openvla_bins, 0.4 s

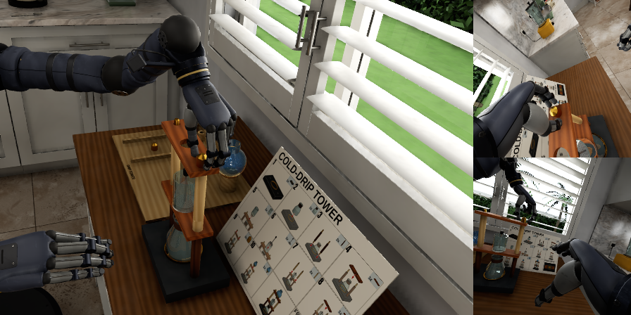R -251 160 666, 40 38 83, 88 -43 -22, 96, tips 15 -12 123, 21 106 124, 4 106 125, -13 107 122, -28 104 102. L -63 -2 805, -10 83 54, -66 -46 59, 32, tips 15 -23 125, 23 -70 125, 6 -71 125, -10 -41 66, -22 -39 60. Base. Camera 1562, 10 -83 -55

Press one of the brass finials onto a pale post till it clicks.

128 128 128 128 128 128 255 128 128 128 128 128 128 128 128 128 128 128 128 128 128 128 128 128 128 128 128 128 48 128 123 128 128 133 128 128 133 128 128 128 128 128 128 128 128 128 128
